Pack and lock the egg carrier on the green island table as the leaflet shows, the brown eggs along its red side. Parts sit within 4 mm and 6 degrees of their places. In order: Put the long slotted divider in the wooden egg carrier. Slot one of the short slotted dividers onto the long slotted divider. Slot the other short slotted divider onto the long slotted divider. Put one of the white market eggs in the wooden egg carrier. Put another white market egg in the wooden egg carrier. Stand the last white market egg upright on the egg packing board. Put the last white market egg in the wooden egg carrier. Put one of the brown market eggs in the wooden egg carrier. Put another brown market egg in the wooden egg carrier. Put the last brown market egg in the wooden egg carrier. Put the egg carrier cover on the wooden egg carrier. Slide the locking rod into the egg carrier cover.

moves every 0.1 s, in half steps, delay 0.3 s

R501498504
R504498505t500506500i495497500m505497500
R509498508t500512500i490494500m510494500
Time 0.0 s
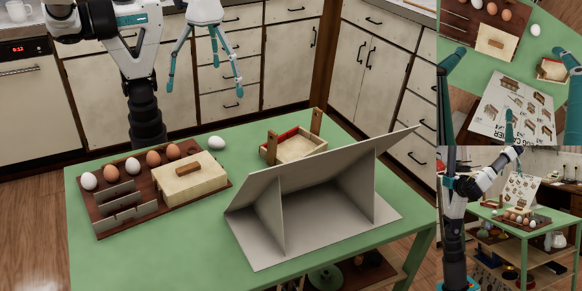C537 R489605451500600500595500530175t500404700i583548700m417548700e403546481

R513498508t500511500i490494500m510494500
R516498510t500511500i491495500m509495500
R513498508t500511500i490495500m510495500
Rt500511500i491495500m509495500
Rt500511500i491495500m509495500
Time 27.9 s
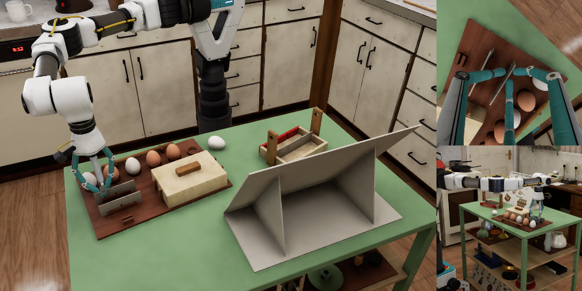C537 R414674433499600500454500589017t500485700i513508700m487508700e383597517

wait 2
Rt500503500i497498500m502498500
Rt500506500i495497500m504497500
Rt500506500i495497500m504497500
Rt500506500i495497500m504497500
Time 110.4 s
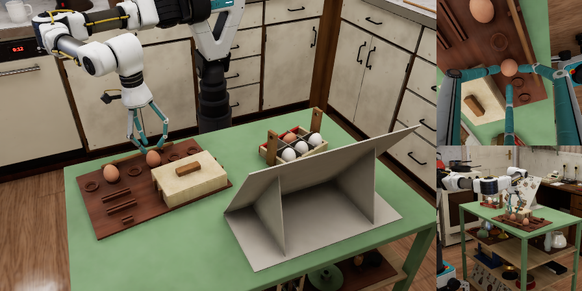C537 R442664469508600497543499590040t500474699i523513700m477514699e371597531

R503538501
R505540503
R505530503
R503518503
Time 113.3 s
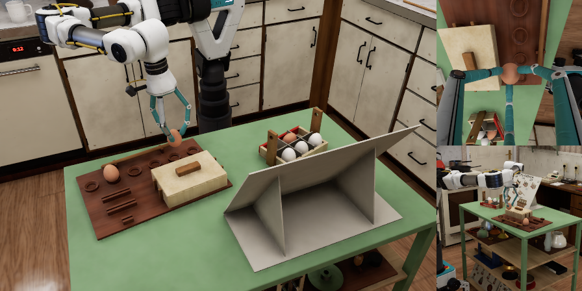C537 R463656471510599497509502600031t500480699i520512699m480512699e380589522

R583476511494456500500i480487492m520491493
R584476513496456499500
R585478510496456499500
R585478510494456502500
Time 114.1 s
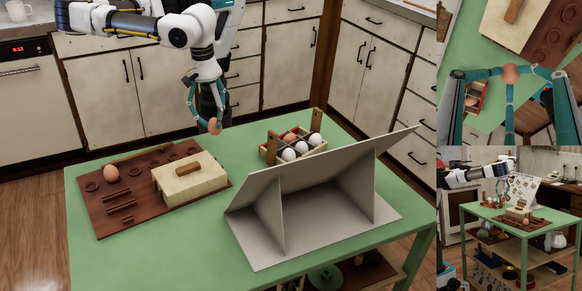C537 R493649473510599497455507589031t500480699i520512699m481512699e400577507

R585478510494456500500t500513496i480489493m519489493
R585480510494456500500
R585480510494456500500i479488492
R584488513496456501500
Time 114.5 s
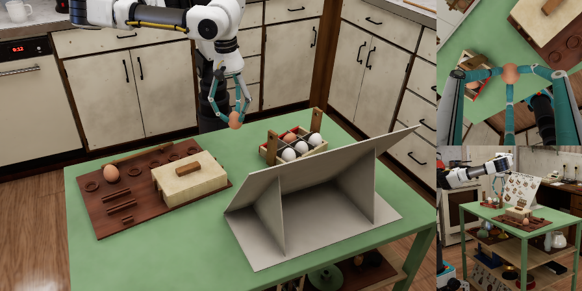C537 R508645475511599497432510573031t500480699i520512699m481512699e413572501

R583500511496456501500
R579528510494458502500e572508481
R575554510494462500500e563518482
R556576509496472499500
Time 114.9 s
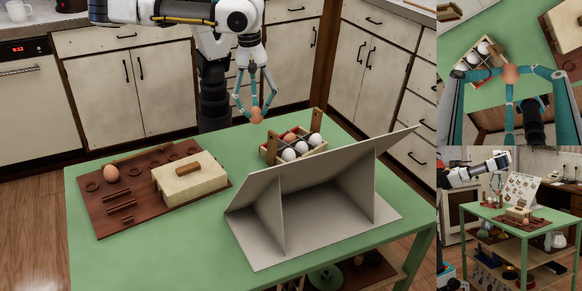C537 R523643476511599497415511551031t500480699i520512699m481512699e427570497

R533584506497482499500
R514570504
R503548503499496498500
R501522504
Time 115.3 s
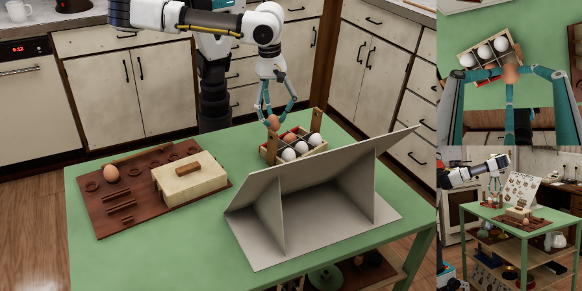C537 R535653478510599497406511531031t500480699i520512699m481512699e439572494

hold
R501500502
hold
hold
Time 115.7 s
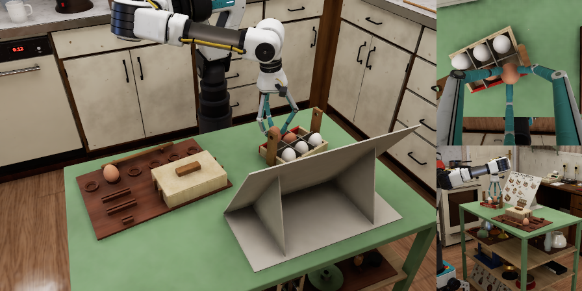C537 R536662478511599497405512528031t500480699i520512699m481512699e441578492

R503504503499500503500
R503514503499500504500i479488492m520491492
R504528505502500506500
R504538505502500506500
R504538505502500506500
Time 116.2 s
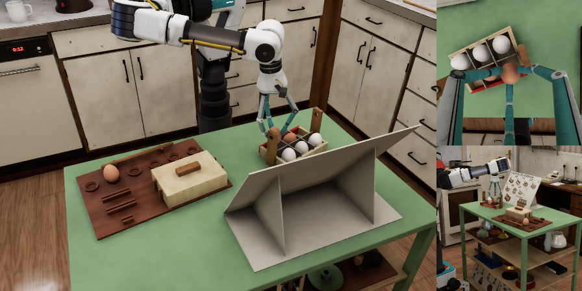C537 R536663478511599497405511528031t500480699i520512699m481512699e441578492

R502534506
R501524504
R499516504
R499508504
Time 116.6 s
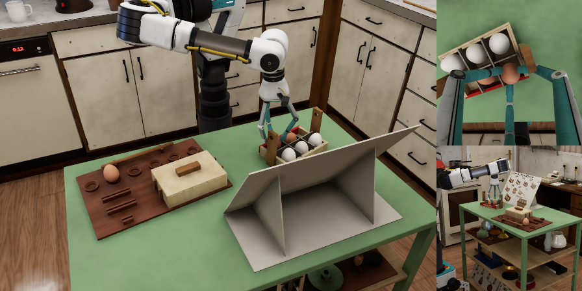C537 R537669478507600498404507528031t500480699i520512699m481512699e444580491

Ri479489492m519490493
hold
R501498502
hold
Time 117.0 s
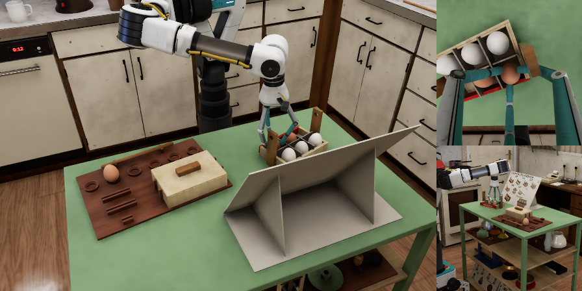C537 R536673479507600498404507528031t500480699i520512699m481512699e445582491

Rt500509497i483492494m514492495
Rt500503500i494497499m505497499
Rt500499500i501500500m500501500
Rt500499500i501500500m500501500
Rt500499500i501501500m499501500
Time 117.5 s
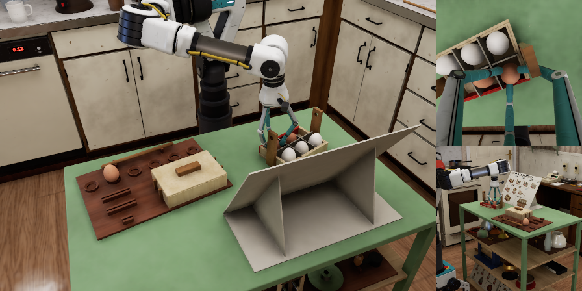C537 R536673478507600498404507528031t500480699i520512699m481512699e445582491

Rt500498500i501501500m498501500
Rt500498500i502501500
Rt500498500
Rt500497500i500500499
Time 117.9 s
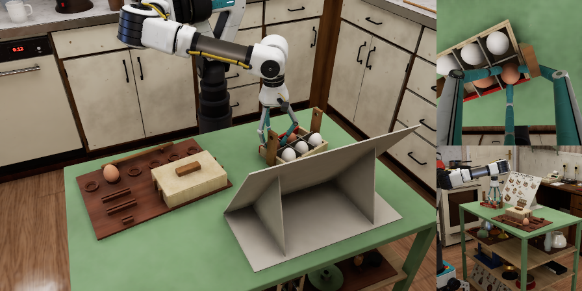C537 R536673478507600498404507528036t500478699i523513700m479513699e445582491

hold
R501496502t500498500m499499500
R501486502
R499470503m499500500
R496440501e494472506
R487416500e480462511
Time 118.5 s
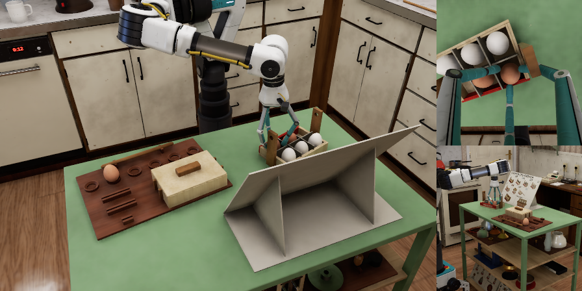C537 R536673478507600498404507528040t500473699i523514699m477514699e445582491

R465398496e461456515
R439400492
R409422485500498500500
R389448481501496502500
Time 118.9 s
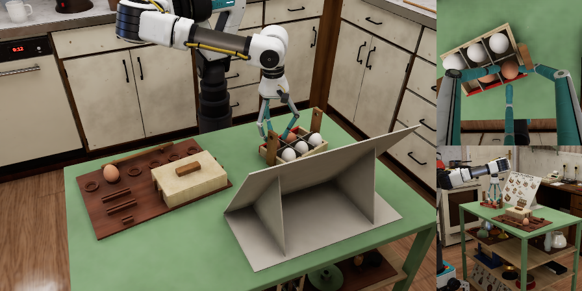C537 R535662478507600498404507528041t500473699i523514699m477514699e441576493

R376478479501496502500
R373496478501496502500
R371508478e392524537
R371512476500496500500
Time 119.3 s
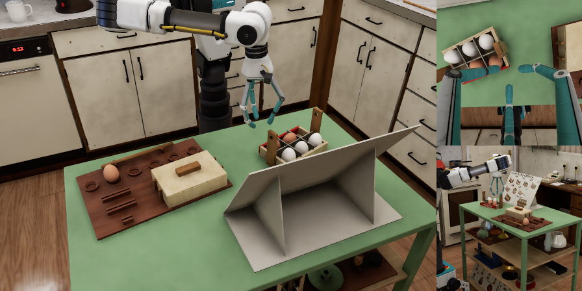C537 R521650475507600498404508527041t500473699i523514699m477514699e429573496

R371510476500496500500
R369512477501496502500
R371512476501496502500
R371512478501496502500e417534556
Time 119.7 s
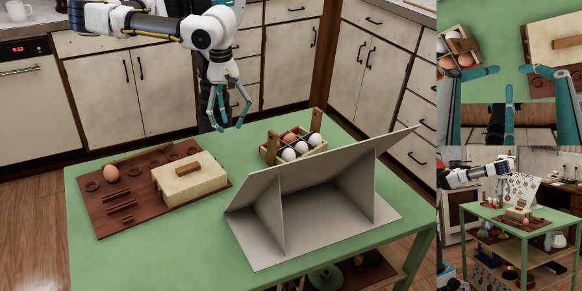C537 R498650471508600498404508525041t500473699i523514699m477514699e409577502

R371510478501496502500e423534556
R371510478501496502500e430532558
R371512476
R371512476500496500500
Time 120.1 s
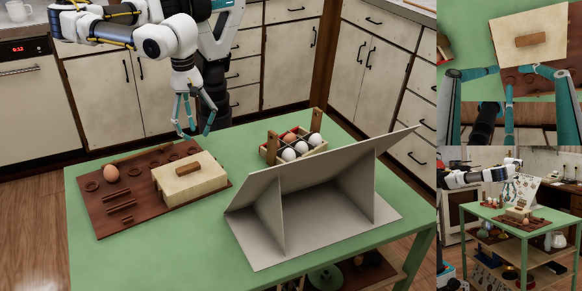C537 R471653465508600499403508522041t500473699i523514699m477514699e388585514

R371510476
R371510476500496500500
R371512476
R373512478501496502500
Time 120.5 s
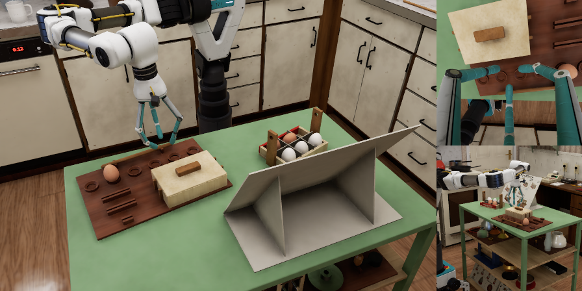C537 R451655461508600499402508521041t500473699i523514699m477514699e379590522

R383516481
R401522486499496503500
R438528490
R472528497
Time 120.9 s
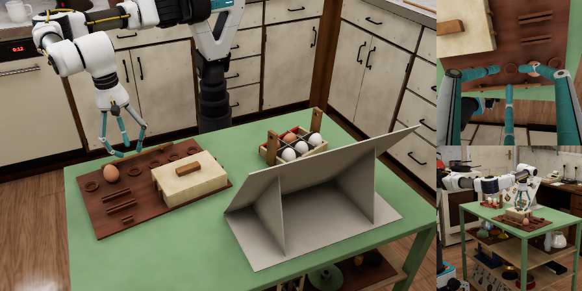C537 R427658456509600500402508518041t500473699i523514699m477514699e372596531

R494520500
hold
hold
hold
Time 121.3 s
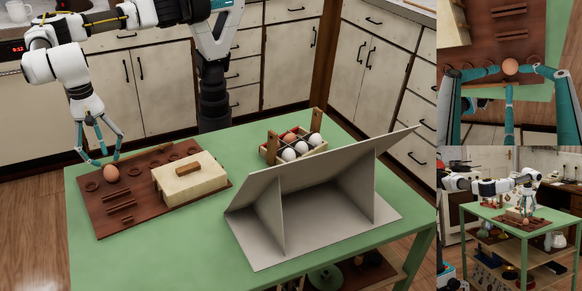C537 R414663454508600500402508517041t500473699i523514699m477514699e369599535

R499500504498500494500
R497506503499502490500
R497524505499502490500
R501538504498500494500
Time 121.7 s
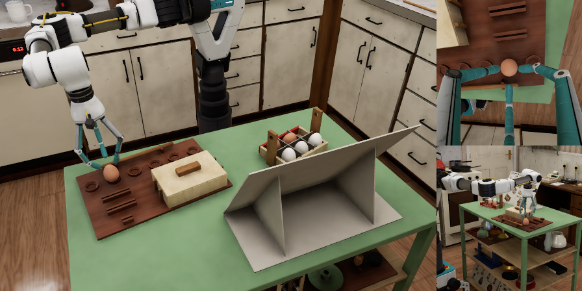C537 R413664454508600500402508517041t500473699i523514699m477514699e369599535

R505542503499500496500
R505534503
R503520503
hold
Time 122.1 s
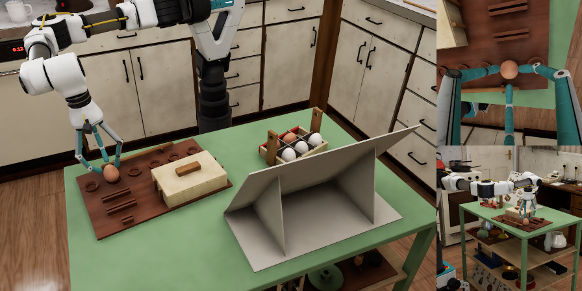C537 R414669454513599499402513517041t500473699i523514699m477514699e368600537

hold
hold
Rt500505500i496498500m504497500
Rt500511500i492495500m509495500
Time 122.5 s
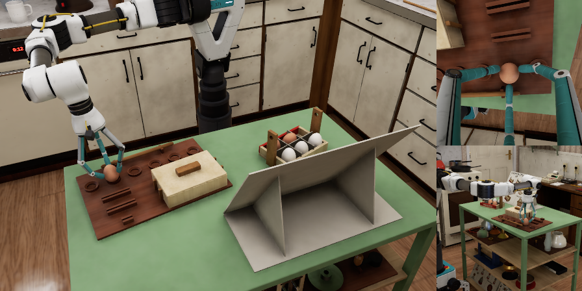C537 R414673454513599499402514517041t500473699i523514699m477514699e368601537

Rt500512500i491494500m510494500
Rt500502499i498498499m502499499
Rt500507497i491494496m509494496
Rt500513495i483490493m516490493
R501490504t500515495i481489493m518489493
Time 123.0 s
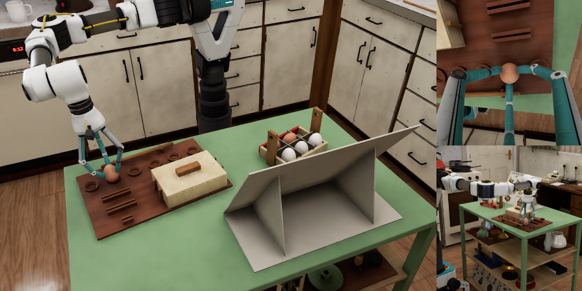C537 R414673454514599499402514517032t500478701i520512700m481512700e368601537

R501480504i482489494
R508458504t500509497i489492496m511492496
R519434507500504500500
R547428514501512502500
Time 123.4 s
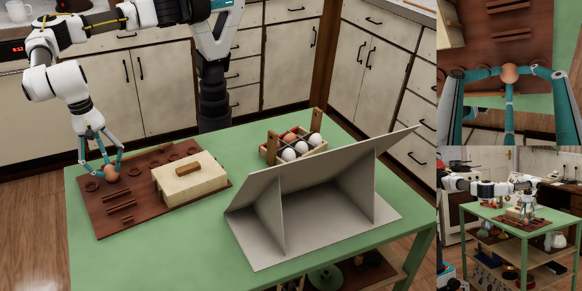C537 R414673454513599499402513517030t500479699i519512699m482511699e368601537

R581442524501522502500
R609464532501530504500
R624480538503534503500e522478464
R628486539503536501500
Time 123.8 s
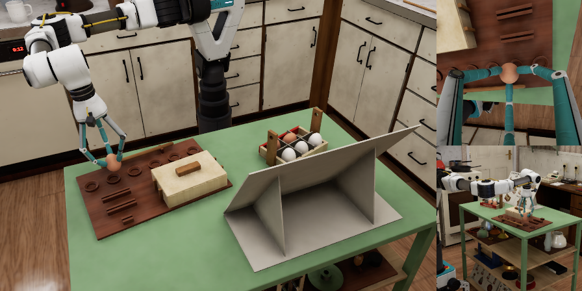C537 R419663455513599498403513522031t500478699i519512699m481511699e368600536

R628490539503536501500
R628492539503536501500
R628492539503534501500
R628490539500536500500
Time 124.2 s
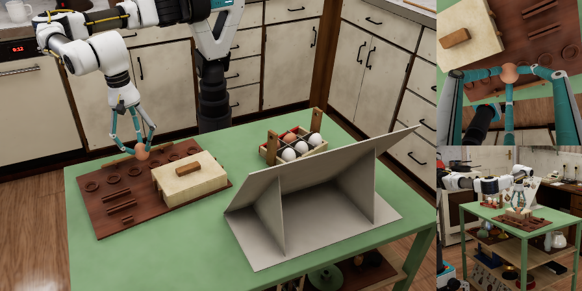C537 R440659461511599497410511541031t500478699i519512699m481511699e372596530

R628490539500536500500
R628490539500536500500
R628492539500536500500
R626492539500536500500
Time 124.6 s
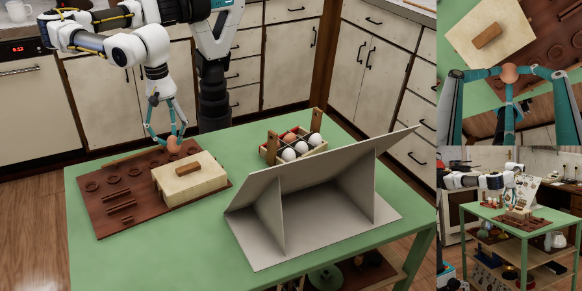C537 R463658468508600495421510560031t500478699i519512699m481511699e381592520

R628492539500536500500
R628490539500536500500
R628492539500536500500
R625492537500536500500
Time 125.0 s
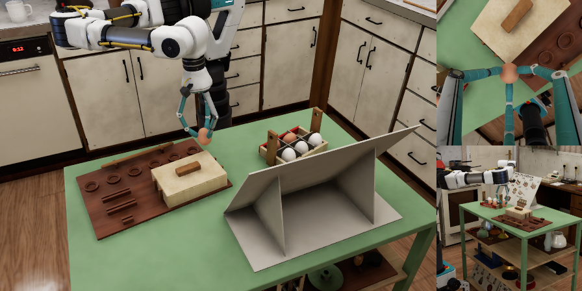C537 R486657474506600494436509576031t500478699i519512699m481511699e395588508

R625492537499534498500
R628490539499534498500
R628490539497536499500
R628492539497536499500
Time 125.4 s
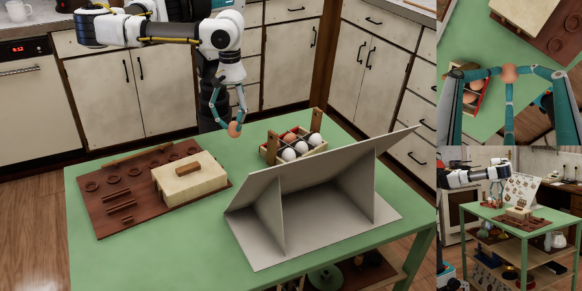C537 R508656480504600493455508589031t500478699i519512699m481511699e415583498

R626492539497536499500
R626492539497536499500
R626492539497536499500
R617504536497532499500
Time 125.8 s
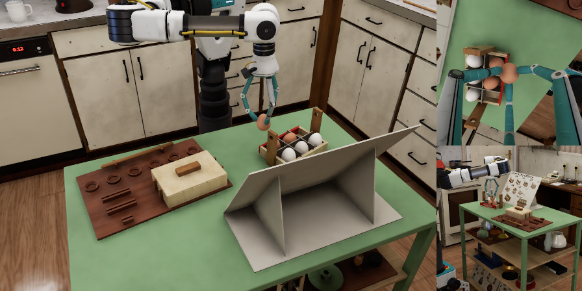C537 R534655487502600491478510597031t500478699i519512699m481511699e444580491

R596524530497526499500
R566538521497518499500e573430531
R533538510e545428528
R511522503i488491496m512491496e517446520
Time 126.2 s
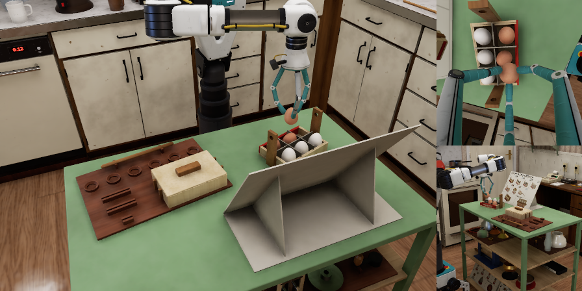C537 R555656494500599489498511599031t500478699i519512699m481511699e466579492

R501514502t500511497i486490495m514490495e501496502
Rt500509498i489492496m511492496
hold
hold
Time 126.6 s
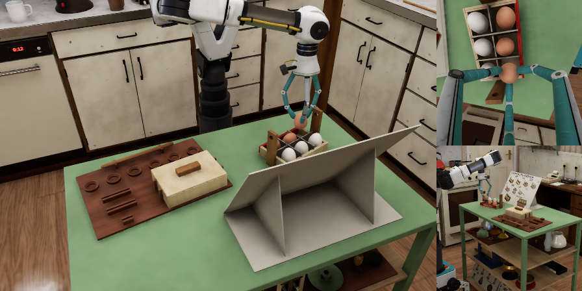C537 R559662495500599489502511599031t500478699i519511699m482511699e472570496

hold
R501506502
R499514504
R499528504
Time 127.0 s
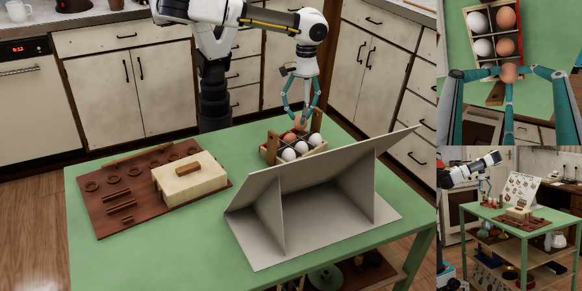C537 R559662494500599489502511599031t500478699i519511699m481510699e472570496

R499536504
R497538505
R497532505
R499524504502500499500
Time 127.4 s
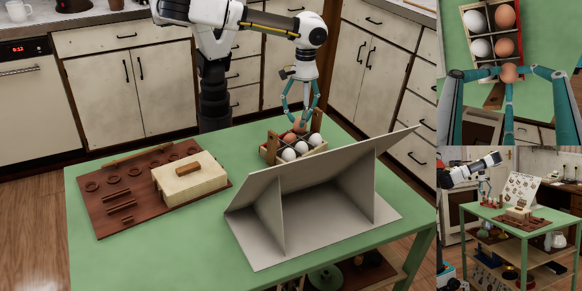C537 R559666495500599489502511599031t500478699i519511699m481510699e472571496

R499516504
hold
R501502504
hold
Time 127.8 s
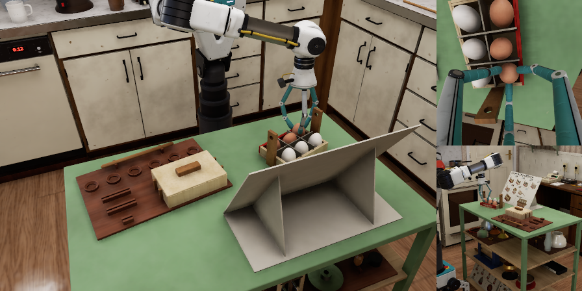C537 R558672495500599489502511599031t500478699i519511699m481510699e473574495

hold
hold
Rt500508498i492494497m508494497
Rt500503499i497498499m503498499
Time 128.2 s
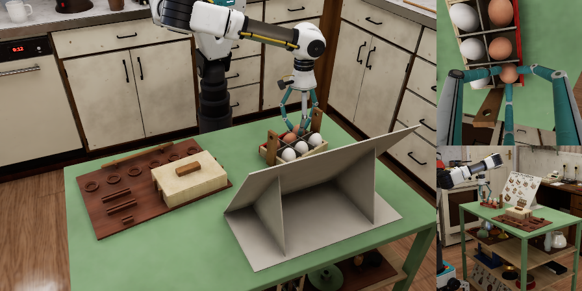C537 R558673495500599490502510599031t500478699i519511699m481510699e473575495

Rt500499500i501500500m499500500
Rt500499500i501501500m499501500
Rt500498500i501501500m499501500
Rt500498500i502501500m498501500
hold
Rt500499500m498501500
R499496503t500499500
R501490502m499501500
R501480502
R500466500501496502500i501501500
R499454498501490502500
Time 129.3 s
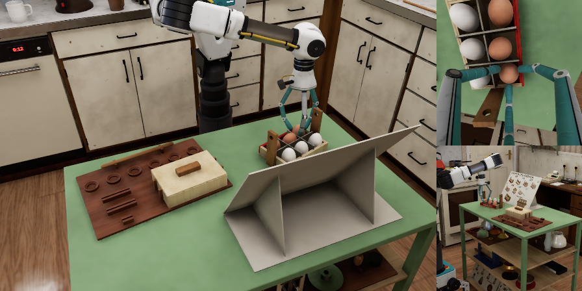C537 R558672495500599490502510599039t500474699i522513699m477513699e473575495

R500460494501480502500
R499476490501470504500
R500490485503464503500
R500494485503464503500
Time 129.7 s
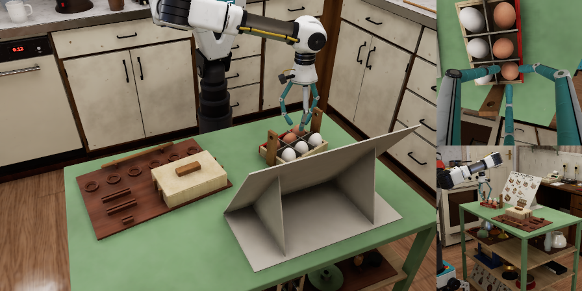C537 R558666495500599490498510599041t500473699i523514699m477513699e472573495

R498496488503470503500
R499496492503476503500
R501496496501486502500
hold
